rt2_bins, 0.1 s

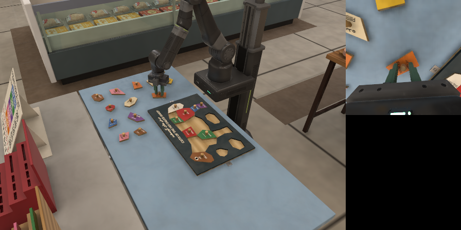R 463 -34 24, 0 0 -100, -62 79 0, 28. Base. Camera 1014 1163 945, -36 -68 -64, -88 48 -1

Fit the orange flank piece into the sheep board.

0 128 128 128 128 128 128 254 128 128 128
